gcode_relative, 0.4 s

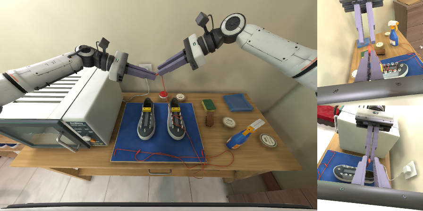R 563 -10 360, 9 81 -58, 99 -1 14, 18. L 566 26 329, 4 -93 -36, -99 1 -14, 5. Base. Head 0 49. Camera 148 0 609, 66 0 -75, 0 -100 0

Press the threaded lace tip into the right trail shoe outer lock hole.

T1 G91 G1 X0.9 Y12.0 Z-9.2 A0.0 B0.0 C0.0 S0.0
T2 G91 G1 X0.1 Y0.5 Z1.3 A0.0 B0.0 C0.0 S0.0
